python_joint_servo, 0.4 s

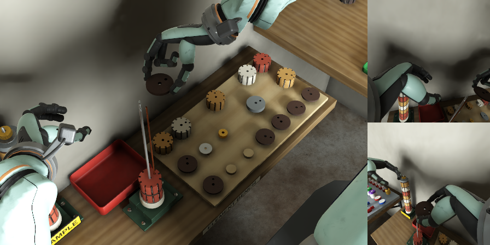R joints 94 58 -79 124 68 -50 124, 442 23 365, -11 64 -76, 99 17 0, 24, tips 13 14 104, 12 65 105, 6 37 53. L joints 27 45 4 126 91 -85 91, 469 181 381, 8 -81 -58, -100 -9 -1, 40, tips 13 -13 104, 18 -65 105, 4 -66 105. Torso joints 267. Base. Camera 32 378 949, 44 -43 -79, -72 -70 -2
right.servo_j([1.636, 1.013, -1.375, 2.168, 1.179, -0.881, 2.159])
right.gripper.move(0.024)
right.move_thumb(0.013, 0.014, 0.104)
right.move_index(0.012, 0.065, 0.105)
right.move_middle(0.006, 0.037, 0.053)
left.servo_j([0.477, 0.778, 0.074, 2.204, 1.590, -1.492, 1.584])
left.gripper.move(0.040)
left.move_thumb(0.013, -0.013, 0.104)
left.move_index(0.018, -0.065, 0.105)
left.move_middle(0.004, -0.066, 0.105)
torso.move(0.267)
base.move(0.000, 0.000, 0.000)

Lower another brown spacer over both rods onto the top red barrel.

right.servo_j([1.633, 0.868, -1.373, 2.063, 1.134, -0.921, 2.208])
right.gripper.move(0.010)
right.move_thumb(0.014, 0.031, 0.101)
right.move_index(0.014, 0.049, 0.102)
right.move_middle(0.006, 0.037, 0.054)
left.servo_j([0.476, 0.779, 0.075, 2.208, 1.590, -1.492, 1.586])
left.move_thumb(0.012, -0.013, 0.104)
